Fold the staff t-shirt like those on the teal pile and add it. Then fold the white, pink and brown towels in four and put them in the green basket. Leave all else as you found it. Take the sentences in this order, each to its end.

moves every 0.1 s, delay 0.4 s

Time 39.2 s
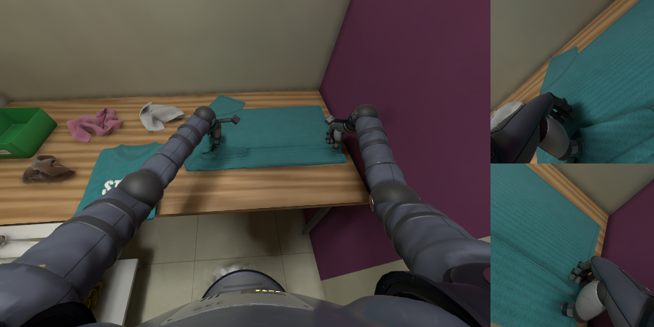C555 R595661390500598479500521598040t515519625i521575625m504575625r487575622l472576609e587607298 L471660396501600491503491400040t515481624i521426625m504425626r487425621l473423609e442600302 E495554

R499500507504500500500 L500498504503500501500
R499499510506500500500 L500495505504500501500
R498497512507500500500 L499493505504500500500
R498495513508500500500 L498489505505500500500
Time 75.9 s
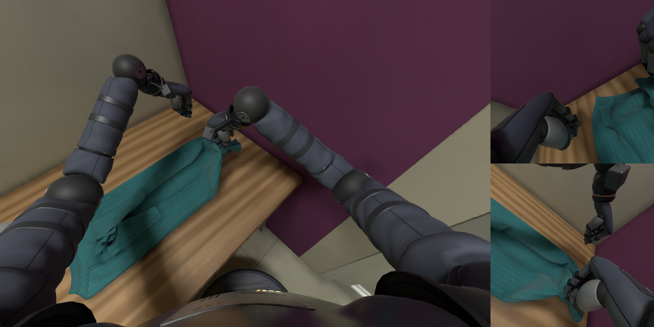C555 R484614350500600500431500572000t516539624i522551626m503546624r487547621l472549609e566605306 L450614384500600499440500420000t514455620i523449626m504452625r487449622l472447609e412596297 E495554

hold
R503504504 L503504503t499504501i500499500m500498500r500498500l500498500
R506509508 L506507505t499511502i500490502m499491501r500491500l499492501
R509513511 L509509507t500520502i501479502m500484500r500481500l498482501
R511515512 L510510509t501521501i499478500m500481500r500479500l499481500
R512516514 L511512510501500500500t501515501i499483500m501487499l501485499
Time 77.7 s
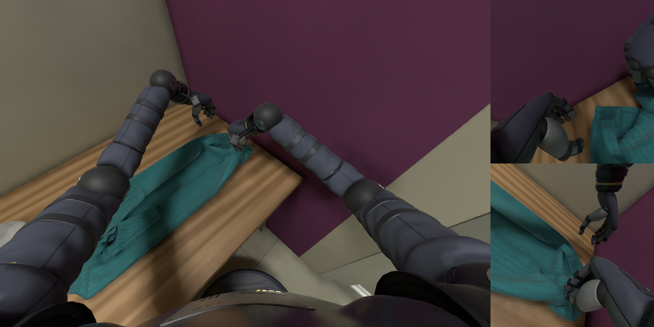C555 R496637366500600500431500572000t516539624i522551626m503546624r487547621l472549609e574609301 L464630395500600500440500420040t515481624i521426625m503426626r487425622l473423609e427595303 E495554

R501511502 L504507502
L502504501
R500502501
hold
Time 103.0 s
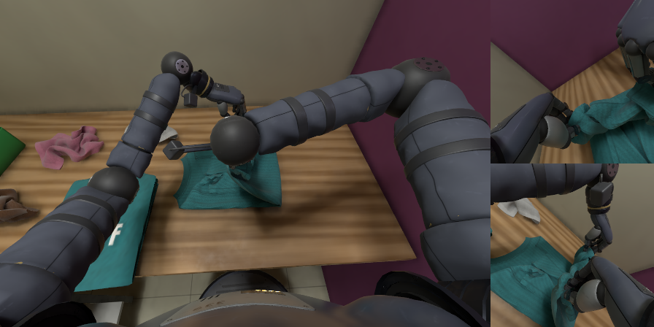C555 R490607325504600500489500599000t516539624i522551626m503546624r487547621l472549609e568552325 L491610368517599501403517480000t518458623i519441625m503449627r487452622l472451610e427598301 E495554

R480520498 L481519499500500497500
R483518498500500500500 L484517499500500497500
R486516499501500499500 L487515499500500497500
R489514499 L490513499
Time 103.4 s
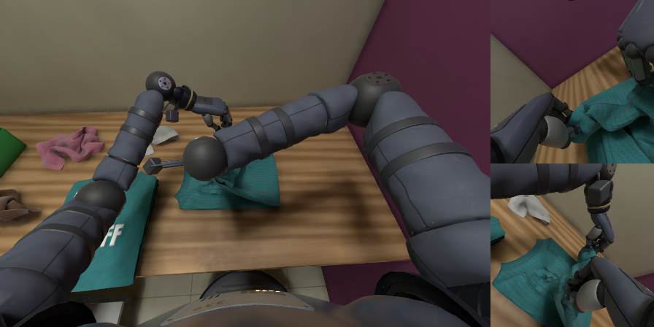C555 R479617324506600500489501599000t516539624i522551626m503546624r487547621l472549609e555559325 L481619367523597501405523481000t518458623i519441625m503449627r487452622l472451610e420603295 E495554

R491512499 L491511499500500499500
R495507500
L499502500
hold
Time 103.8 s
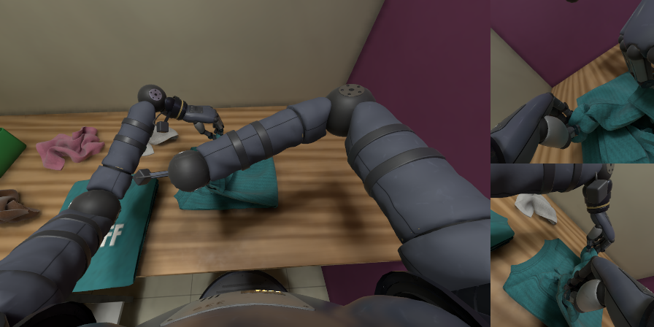C555 R472624324507600501489500599000t516539624i522551626m503546624r487547621l472549609e548563324 L475626367527596501406526481000t518458623i519441625m503449627r487452622l472451610e418605292 E495554

hold
hold
hold
hold
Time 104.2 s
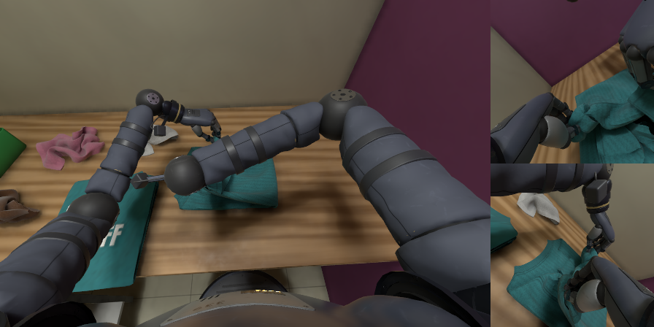C555 R471625324506600501489500599000t516539624i522551626m503546624r487547621l472549609e546564324 L474627367527596501406527481000t518458623i519441625m503449627r487452622l472451610e417606291 E495554

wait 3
R499505499500500499500 L498504500501500498500
R497510499 L497509500501500497500
R495514499500500498500 L495514500500500496500
R494516499500500498500 L494516500500500495500
R494519499500500498500e494521495 L494517500500500495500
R494520499500500498500e494530492 L493518500500500495500
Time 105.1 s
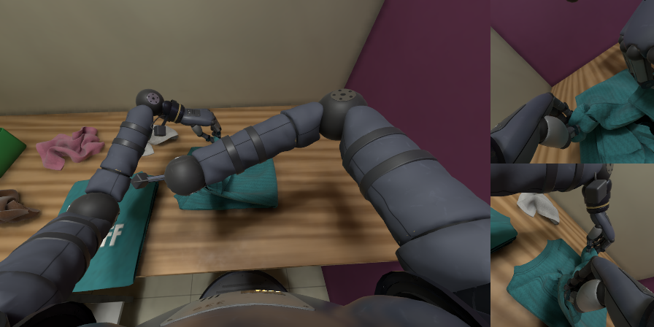C555 R471627324507600501489500599000t516539624i522551626m503546624r487547621l472549609e545565324 L474628367529596502406529481000t518458623i519441625m503449627r487452622l472451610e417607291 E495554

R495520498500500497500e495530491 L494518500500500495500
R495518499e495525491 L494517501501500495500
R495515499500500498500e496519493 L495513501501500496500
R497512499e496514494 L496511500500500497500
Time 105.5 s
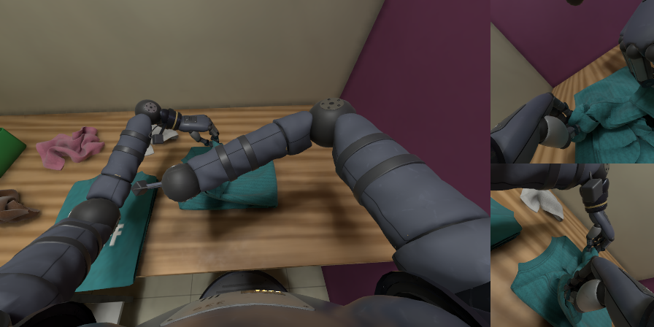C555 R468634324510599500489501599000t516539624i522551626m503546624r487547621l472549609e542574321 L472634367535593502408535481000t518458623i519441625m503449627r487452622l472451610e418609288 E495554

R498507499e498507497
Re500503499 L500503500
L500501500
hold
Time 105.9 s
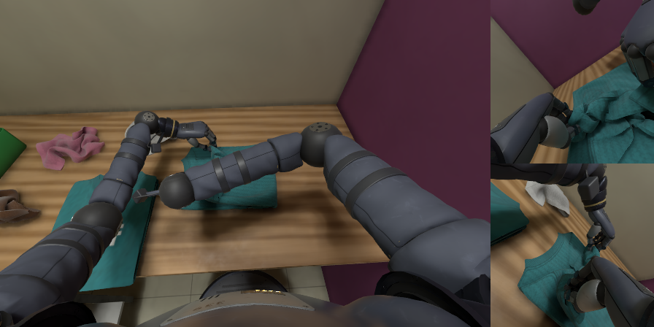C555 R466641323514599500489501599000t516539624i522551626m503546624r487547621l472549609e540582318 L469641367542591503411541481000t518458623i519441625m503449627r487452622l472451610e419610287 E495554

hold
hold
Rt504534482i497479489m502494496r500502501l499502500 Lt502471484i501518492m502513492r500498500l500498500
Rt501514494i499499499m501506500r499512502l498510501e501507497 L498501500500500501500t499490495i501505497m501498497r500492500l497490501
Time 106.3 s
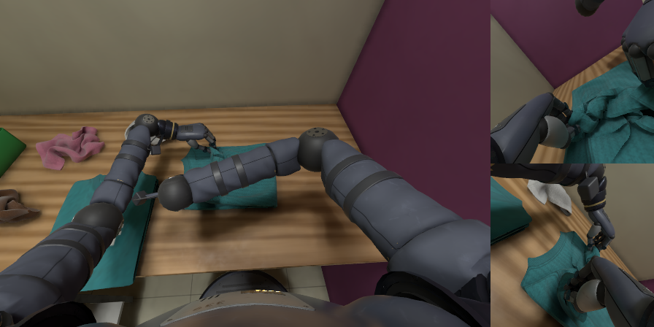C555 R466642323514599500489501599000t516539624i522551626m503546624r487547621l472549609e540583318 L469642367542590502411542481000t518458623i519441625m503449627r487452622l472451610e419611287 E495554

Rt499489500i500517501m499522502r499522501l499521501 L497501500500500502500t497514501i501491500m500481500r499481501l499481501
Rt499479501i499517499m501526501r499523500l500523500e502510496 L497501500500500502500t496524502i500486500m500480498r500479500l500479500
R500500499t499474501i499521498m502523500r501514499 L498500500500500502500t496527502i501485500m500482498r501486500
Rt500486501i500512499m502511500r501509499l501509499e501510496 L498500500500500502500t499515501i501491501m500491499r501491499l501492499
R499500499t500496500i500506500m500503500l501504499e501510495 L498500501500500502500t500504500i500498500m500497500r500494500l501494499
Re501509495 L497501500
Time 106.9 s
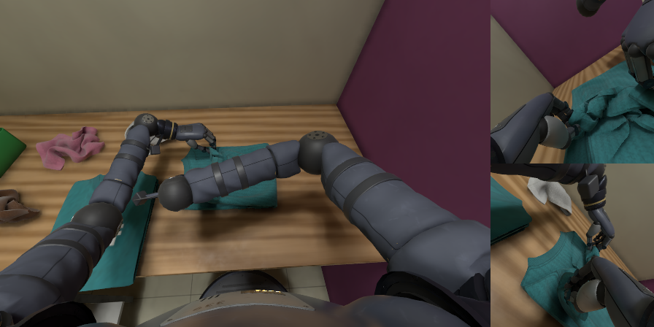C555 R466642323514599500489501599000t515541623i522556626m503554625r487558623l470558610e541585317 L468642367541591502411541481003t518458622i520438625m504442626r487444622l470441611e418610287 E495554

Rl501501500 L497501500500500502500r500497500
L497501500t500499500
L498500501500500502500
R500501499 L498501500
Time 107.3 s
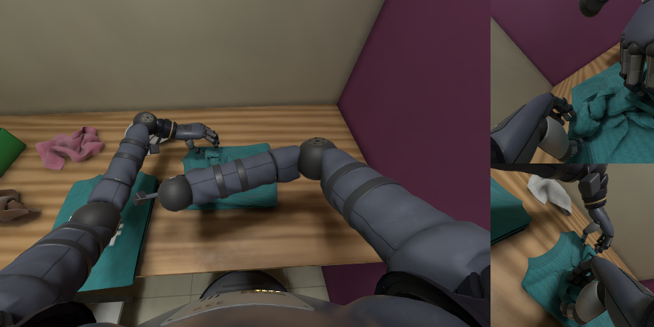C555 R466642323514599500489501599041t515518624i521575625m504575625r487575622l472576609e541590315 L467642367538592502409538481042t515482624i521425625m504425625r487427622l472424609e418610288 E495554

L498501500500500502500
L498501500
hold
hold
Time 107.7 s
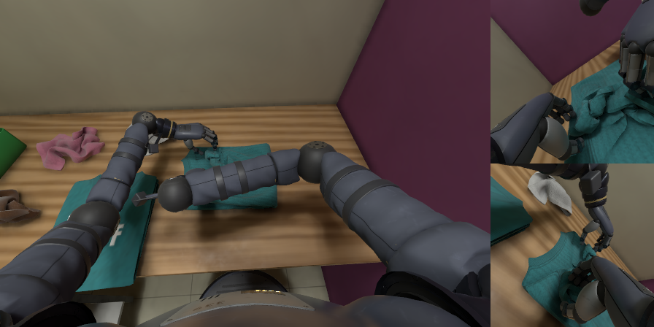C555 R466642323514599500489501599041t515519624i521575625m504575625r487575622l473577609e541590315 L466642368536593502409536481040t515481624i521426625m504426625r487425622l472423609e417609288 E495554

L500500500
hold
R500499499 L500499500500500501500
R500496499501500502500 L499496500500500502500
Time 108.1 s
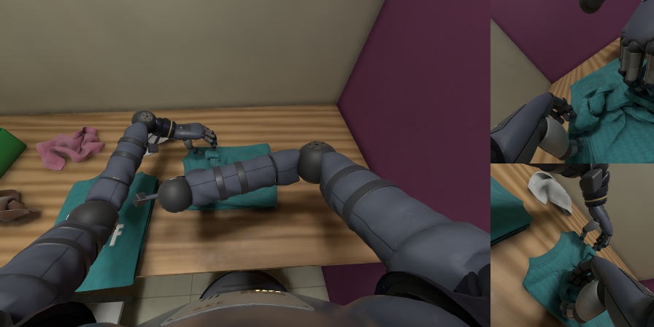C555 R466642322514599500489501599041t515519624i521575625m504575625r487575622l473577609e541590315 L465643368535594502408534481040t515481624i521426625m504426625r487425622l472423609e417609288 E495554

R501491499500500504500 L499491500500500503500
R503487499500500506500 L499487500500500504500
R505484498500500507500 L499485501499500504500
R507481498500499507500 L498484501499500505500
R510479498500498506500 L498483502500500506500
R516478498500497504500 L499483502500500505500
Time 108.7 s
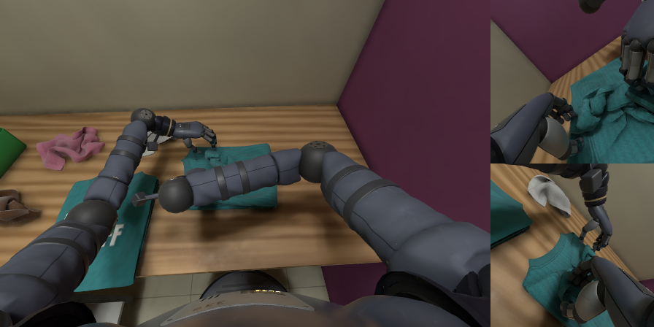C555 R466639322510599500489501599041t515519624i521575625m504575625r487575622l473577609e544590315 L465640368531595502407531481040t515481624i521426625m504426625r487425622l472423609e416608289 E495554

R524477498499496501500 L499483502500500504500
R534477498499496500500e534486507 L499485502500500505500
R541478498500496500500 L499486503499500505500
R544479499500496499500 L500487503499500504500
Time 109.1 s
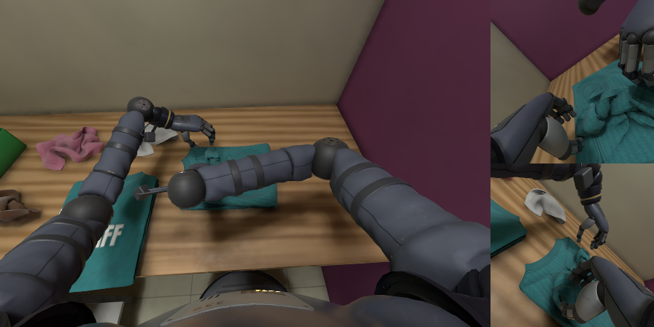C555 R468632321501600501488499599041t515519624i521575625m504575625r487575622l473577609e549589317 L463634368525597502405525481040t515481624i521426625m504426625r487425622l472423609e414605290 E495554

R544481499500496499500 L500489503500500503500
R540484499500497500500 L500492502500500503500
R533488499500498500500e537488494 L499494502
R519493500 L500497501500500501500
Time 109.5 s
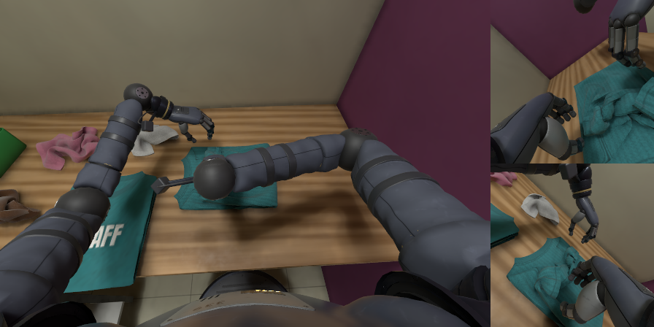C555 R484621320499600501481499598041t515519624i521575625m504575625r487575622l473577609e568582319 L462626370517598501403517481040t515481624i521426625m504426625r487425622l472423609e414601294 E495554

hold
hold
hold
hold
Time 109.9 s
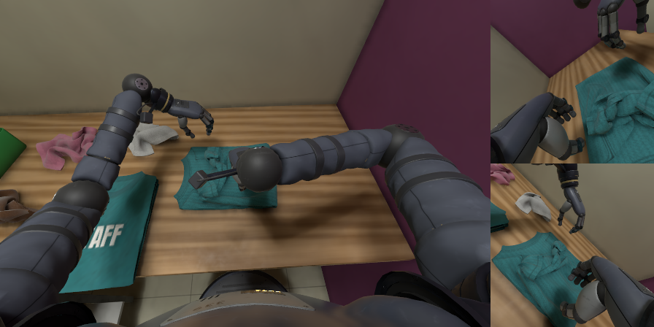C555 R500614320500600501477499597041t515519624i521575625m504575625r487575622l473577609e583578317 L462622371514599501403514481040t515481624i521426625m504426625r487425622l472423609e413599296 E495554

hold
B497500500
B487500500
B473500500
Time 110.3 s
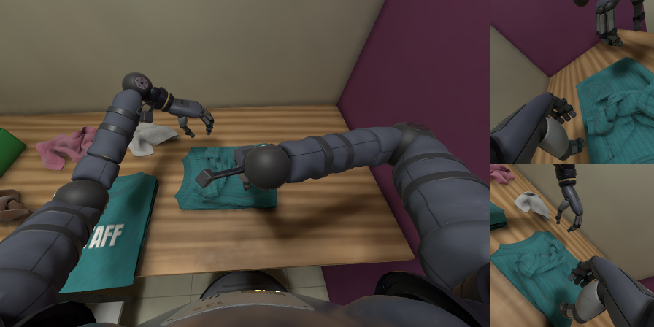C555 R500614320500600501477499597041t515519624i521575625m504575625r487575622l473577609e584578317 L462623370514599501403514481040t515481624i521426625m504426625r487425622l472423609e414599295 E495554

R500499496500499500500 B460500500
B450500501
B442500501
B438500500
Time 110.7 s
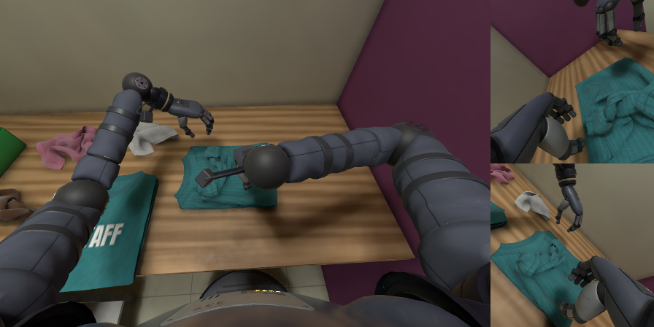C555 R500614320500600500477500597041t515519624i521575625m504575625r487575622l473577609e583578315 L462623370514599500403514480040t515481624i521426625m504426625r487425622l472423609e414599294 E495554

B439500500
B443500500
B450500500
B459500500
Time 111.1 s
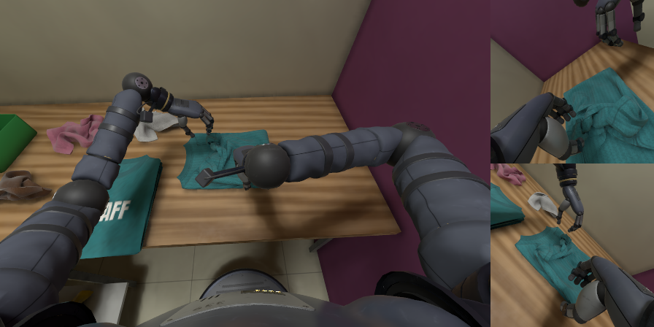C555 R500614320500600500476500597041t515519624i521575625m504575625r487575622l473577609e584578313 L462622371514599501403514481040t515481624i521426625m504426625r487425622l472423609e414599292 E495554

B472500500
B486500500
B497500504
B501500513
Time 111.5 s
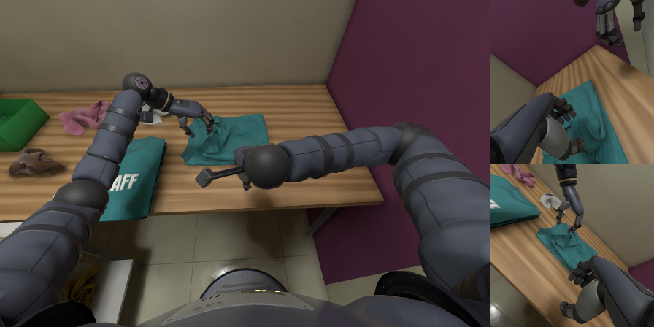C555 R500614320500600501476499597041t515519624i521575625m504575625r487575622l473577609e584578316 L462622371514599501403514481040t515481624i521426625m504426625r487425622l472423609e414599295 E495554

B501500525
L498500499 B500500536
B500500547
R499500499 L498500499 B500500556
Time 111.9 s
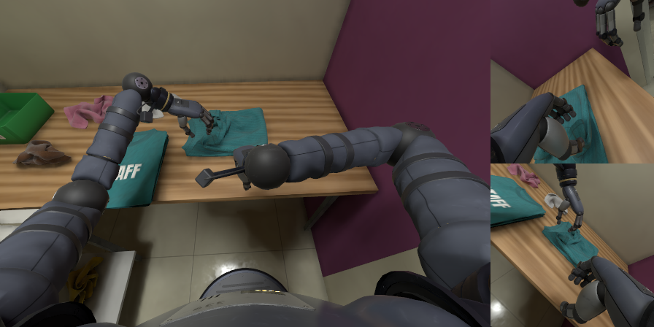C555 R500614320500600501476499597041t515519624i521575625m504575625r487575622l473577609e583578317 L462622371514599501403514481040t515481624i521426625m504426625r487425622l472423609e413599296 E495554

L499501500 B500500564
R499501501 B500500570
L499500499 B500500575
B500500578
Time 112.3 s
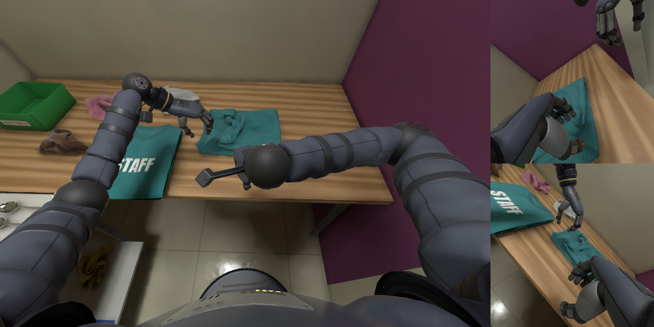C555 R500614320500600500476499597041t515519624i521575625m504575625r487575622l473577609e583578317 L462623371514599501403514481040t515481624i521426625m504426625r487425622l472423609e413599296 E495554

B500500579
B500500579
B500500577
B500500573
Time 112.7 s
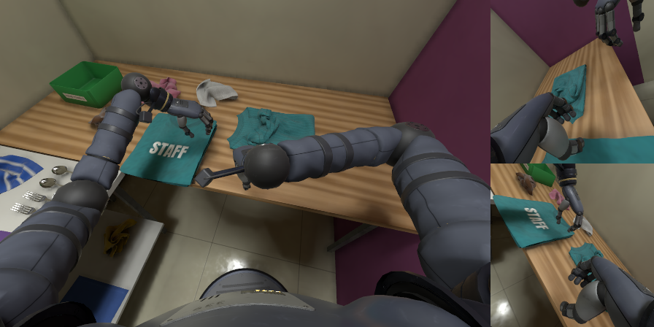C555 R500614320500600500476500597041t515519624i521575625m504575625r487575622l473577609e580578319 L462623370514599501403514481040t515481624i521426625m504426625r487425622l472423609e411599293 E495554

R500500499 B500500567
B500500559
B500500551
B500500541
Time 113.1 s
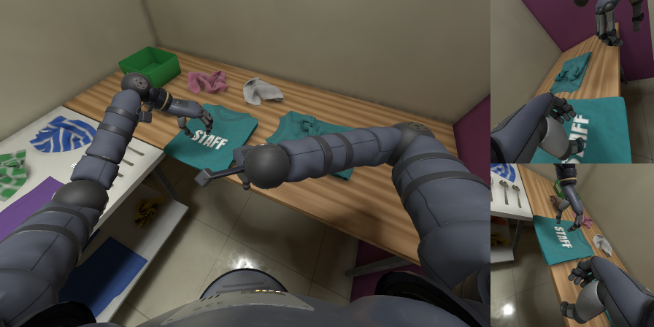C555 R500614320500600500476500597041t515519624i521575625m504575625r487575622l473577609e581578319 L462623370514599501403514481040t515481624i521426625m504426625r487425622l472423609e411599293 E495554

L502500500 B500500530
B500500519
R502501500
L502501501 B506500501
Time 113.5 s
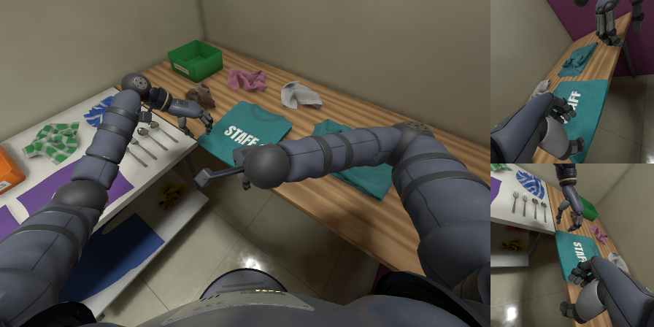C555 R500614320500600500476500597041t515519624i521575625m504575625r487575622l473577609e582578318 L462623370514599501403514481040t515481624i521426625m504426625r487425622l472423609e412599294 E495554

B517500499
B530500499
L499503504 B541500499
B550500499
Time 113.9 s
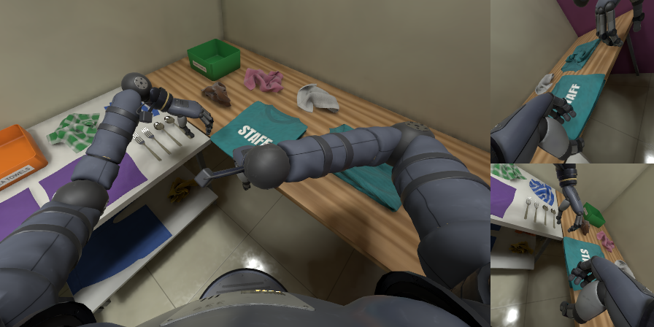C555 R500614320500600500476500597041t515519624i521575625m504575625r487575622l473577609e584578317 L462623371514599501403514481040t515481624i521426625m504426625r487425622l472423609e414599296 E495554

R500501502 B558500499
B563500499
B565500499
B564500499
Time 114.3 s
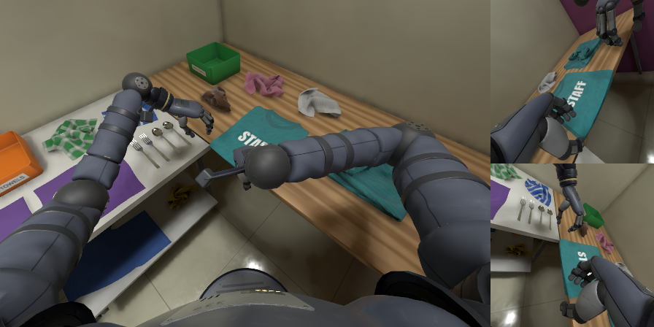C555 R500614320500600501476499597041t515519624i521575625m504575625r487575622l473577609e583578320 L462622371514599501403514481040t515481624i521426625m504426625r487425622l472423609e413599299 E495554

B562500499
B557500499
B549500499
B540500499
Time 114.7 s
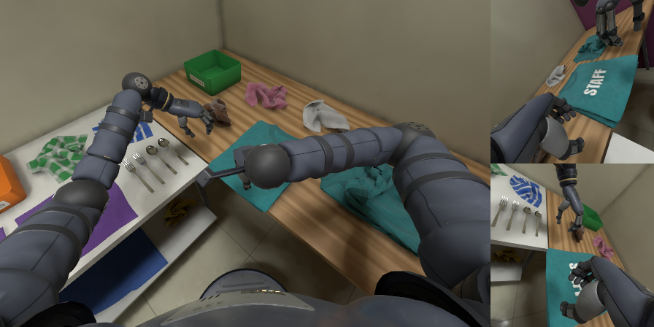C555 R500614320500600500476500597041t515519624i521575625m504575625r487575622l473577609e583578320 L462623371514599501403514481040t515481624i521426625m504426625r487425622l472423609e413599299 E495554

B529500499
B517500500
B506500499
B500500495
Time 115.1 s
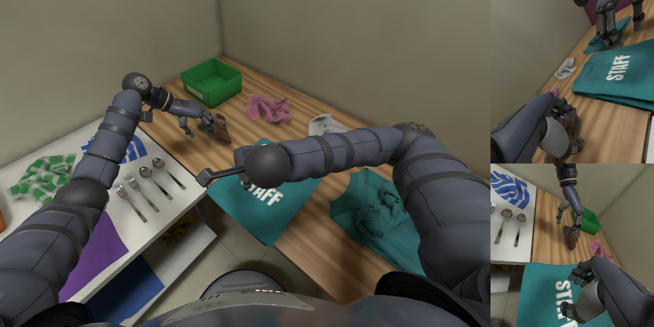C555 R500614320500600500476500597041t515519624i521575625m504575625r487575622l473577609e584578318 L462623370514599501403514481040t515481624i521426625m504426625r487425622l472423609e414599297 E495554

B499500488
B499500481
B500500474
R501501501 L501502501 B500500467
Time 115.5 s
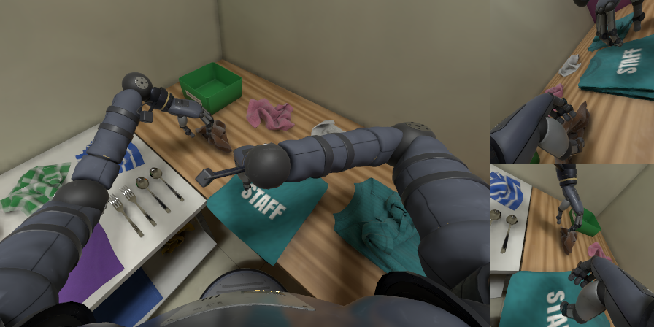C555 R500614320500600500476500597041t515519624i521575625m504575625r487575622l473577609e584578316 L462623370514599501403514481040t515481624i521426625m504426625r487425622l472423609e414599295 E495554

B500500460
R501500499500501500500 L502500499 B500500455
B500500449
B500500443
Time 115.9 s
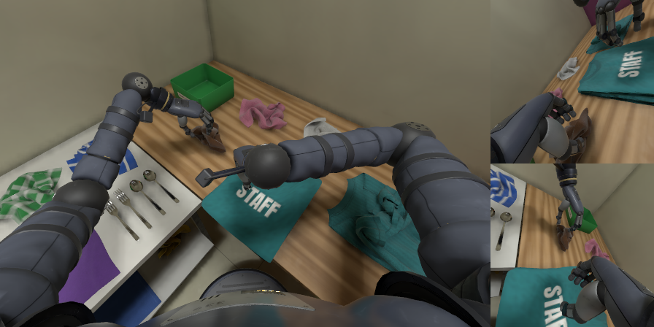C555 R500614320500600500476500597041t515519624i521575625m504575625r487575622l473577609e585578315 L462623371514599501403514481040t515481624i521426625m504426625r487425622l472423609e415599297 E495554

B500500438
L501500500 B500500434
B500500429
R501500499 B500500425
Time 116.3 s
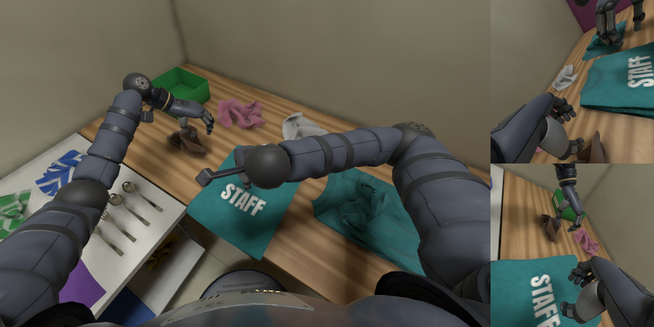C555 R500614320500600500477500597041t515519624i521575625m504575625r487575622l473577609e586578315 L463623371514599501403514481040t515481624i521426625m504426625r487425622l472423609e416599298 E495554

B500500422
R501501500 B500500420
B500500418
B500500416
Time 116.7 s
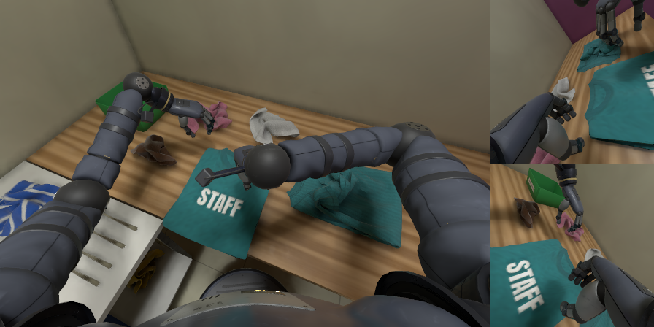C555 R500614320500600500477500597041t515519624i521575625m504575625r487575622l473577609e586578314 L463623371514599501403514481040t515481624i521426625m504426625r487425622l472423609e416599298 E495554

L501500500 B500500414
B500500414
B500500415
B500500416
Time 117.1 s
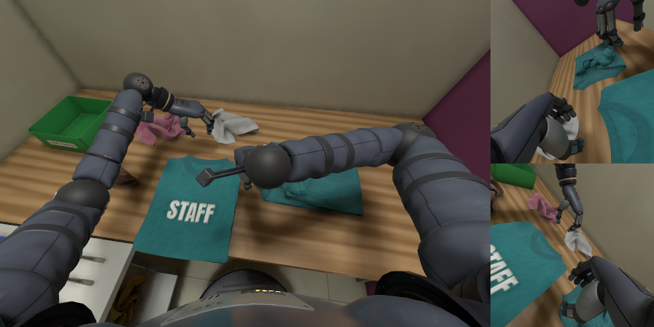C555 R501614320500600500477500597041t515519624i521575625m504575625r487575622l473577609e587578314 L463623371514599501403514481040t515481624i521426625m504426625r487425622l472423609e416599298 E495554

B500500416
B500500418
B500500421
B500500425
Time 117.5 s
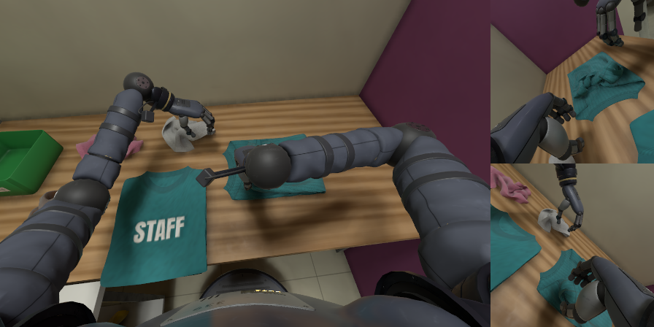C555 R501614320500600500477500597041t515519624i521575625m504575625r487575622l473577609e587578314 L463623371514599501403514481040t515481624i521426625m504426625r487425622l472423609e416599298 E495554

L499500499 B500500429
B500500433
B500500437
B500500442
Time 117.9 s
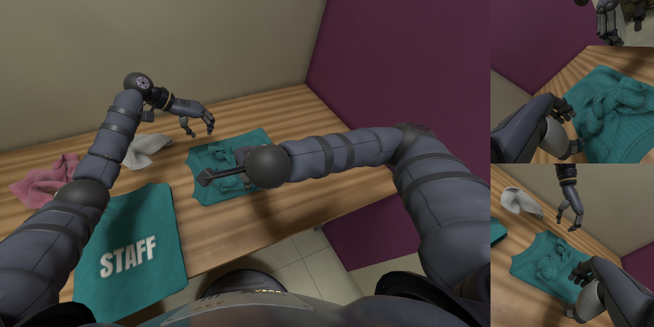C555 R501614320500600500477500597041t515519624i521575625m504575625r487575622l473577609e584578316 L463623371514599501403514481040t515481624i521426625m504426625r487425622l472423609e414599296 E495554

B500500447
R499500500 L499501500 B500500453
B500500460
B500500466
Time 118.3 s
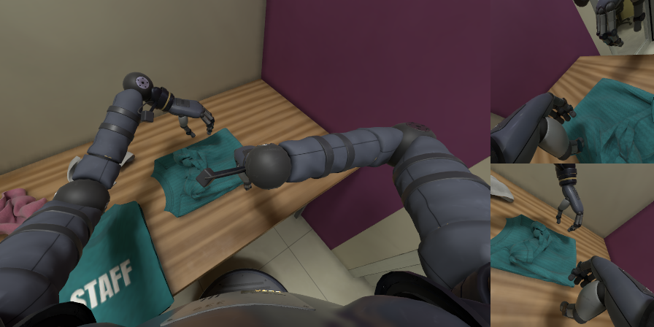C555 R501614320500600500477500597041t515519624i521575625m504575625r487575622l473577609e586578315 L463623371514599501403514481040t515481624i521426625m504426625r487425622l472423609e415599298 E495554

L499500499 B500500473
B500500479
B500500487
R499500499 L498501500 B500500493
